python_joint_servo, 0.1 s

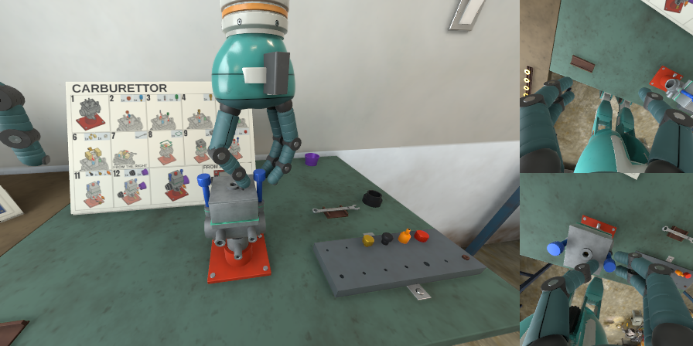R joints 87 40 -68 106 -93 92 -28, 401 -40 170, 0 0 -100, 37 -93 0, 22, tips 0 -19 145, 12 19 146, -12 19 146. L joints 85 79 -67 125 -81 87 -5, 369 239 221, 0 -1 -100, 35 -94 1, 95, tips 0 56 146, 12 -55 147, -12 -56 147. Torso joints 481. Base. Head -9 29. Camera 198 -13 284, 87 -13 -48, -15 -99 0
right.servo_j([1.527, 0.695, -1.195, 1.855, -1.627, 1.613, -0.486])
right.gripper.move(0.022)
right.move_thumb(0.000, -0.019, 0.145)
right.move_index(0.012, 0.019, 0.146)
right.move_middle(-0.012, 0.019, 0.146)
left.servo_j([1.484, 1.379, -1.162, 2.173, -1.415, 1.524, -0.080])
left.gripper.move(0.095)
left.move_thumb(0.000, 0.056, 0.146)
left.move_index(0.012, -0.055, 0.147)
left.move_middle(-0.012, -0.056, 0.147)
torso.move(0.481)
base.move(0.000, 0.000, 0.000)
head.move(-0.150, 0.500)

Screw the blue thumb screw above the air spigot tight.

right.servo_j([1.533, 0.701, -1.203, 1.861, -1.623, 1.604, -0.981])
right.move_thumb(0.000, -0.020, 0.145)
right.move_middle(-0.012, 0.020, 0.146)
head.move(-0.147, 0.499)
